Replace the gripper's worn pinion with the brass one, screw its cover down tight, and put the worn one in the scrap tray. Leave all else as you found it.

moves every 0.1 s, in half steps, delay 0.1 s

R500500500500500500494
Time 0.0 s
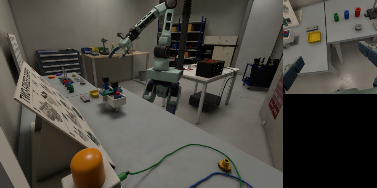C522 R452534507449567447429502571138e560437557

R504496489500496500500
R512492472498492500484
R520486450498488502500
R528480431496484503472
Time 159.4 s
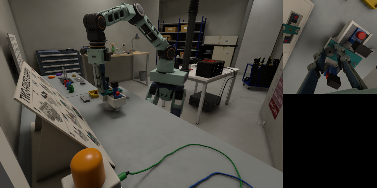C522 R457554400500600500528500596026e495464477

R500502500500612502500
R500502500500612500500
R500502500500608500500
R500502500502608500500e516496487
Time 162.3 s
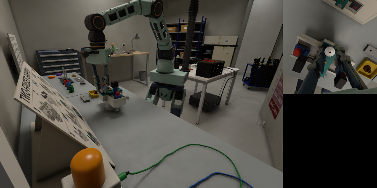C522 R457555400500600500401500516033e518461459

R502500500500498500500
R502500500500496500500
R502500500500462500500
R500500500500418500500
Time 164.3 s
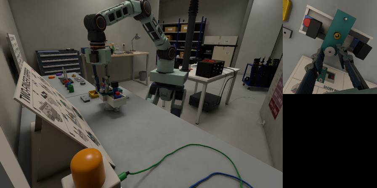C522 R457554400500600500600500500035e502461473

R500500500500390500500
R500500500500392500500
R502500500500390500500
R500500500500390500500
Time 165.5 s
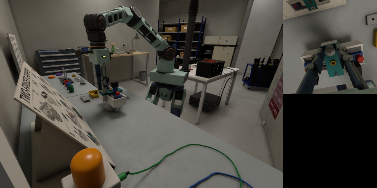C522 R457554400500600500423500564035e489469481

hold
R500500500500500500465
hold
hold
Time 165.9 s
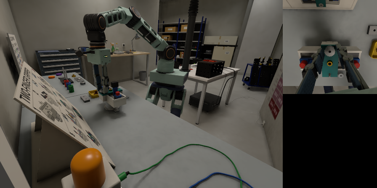C522 R457554400500600500419500559032e488469481

hold
hold
hold
R500500500500504500500
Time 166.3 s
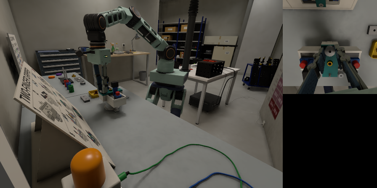C522 R457554400500600500419500559026e489469481

R500500500500538500500
R500500500500582500500
R500500500500604500500
R500500500500608502500
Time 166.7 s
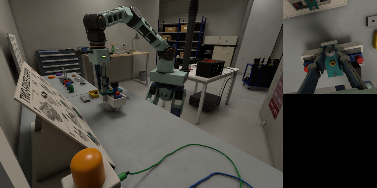C522 R457554400500600500441500581025e490468480

R500500500500608502500
R500500500500610502500e517488491
R500500500500610502500
R500500500500608500500
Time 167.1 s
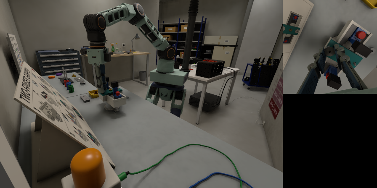C522 R457554400500600500530500596025e495464477

R500500500500608500500
R500500500500612502500
R500500500500612502500
R500500500500610500500
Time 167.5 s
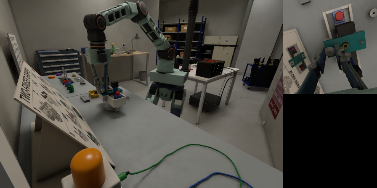C522 R458555400500600500590500543025e500461474

R500500500500608500500
R500500500502608500500
R500500500502610500500
R500500500500610500500
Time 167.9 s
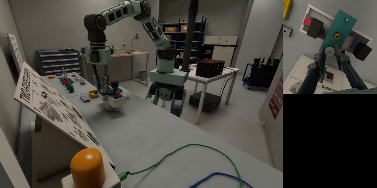C522 R458555400500600500596500473025e504460471

R498500500500610500500
R498498500500610500500e514498488
R498498500500610500500
R498498500500610500500
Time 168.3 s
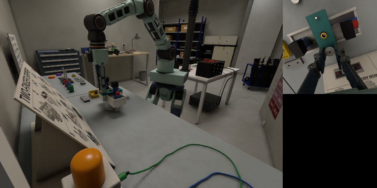C522 R458555400500600500535500406025e509459467

R498498500500608500500
R498498500502610500500
R498498500502612500500
R498498500502610502500
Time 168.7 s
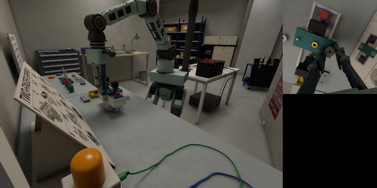C522 R458555400501600500465500406025e512459465

R498498500502610502500
R498498500500608502500
R498498500500610500500e514502488
R498498500500606500500
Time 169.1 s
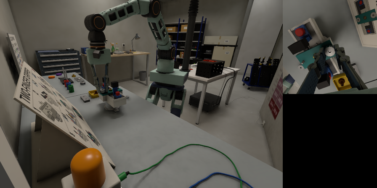C522 R458555400500600500407500463025e516460461

R498498500500574500500
R498498500500530500500
hold
hold
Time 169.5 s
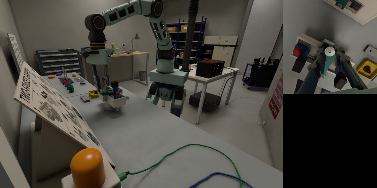C522 R458555400500600500401500515025e518460459

R498498500500498500515
R498498500500498500510
hold
hold
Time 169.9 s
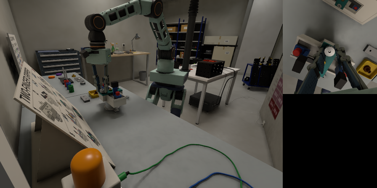C522 R457554400500600499401500515035e518460459

R502502500502482500500
R502502500502440500500
R500500500500404500500
R500498500498394500500
